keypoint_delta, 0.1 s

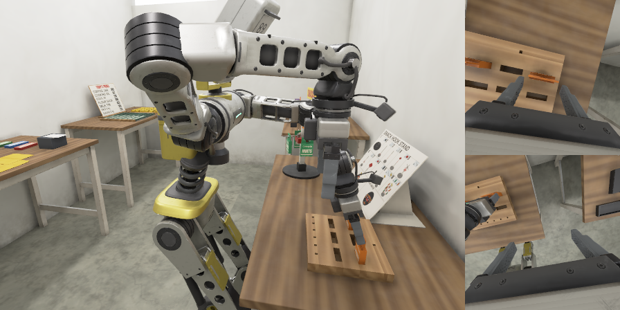R 175 208 486, 0 100 0, -22 0 -97, 110. L 343 444 663, 33 94 -8, -22 0 -97, 73. Base. Camera 1277, 0 31 95, 100 1 0

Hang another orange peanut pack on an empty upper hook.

R500500500 L504509500501500500500500500 B500500500
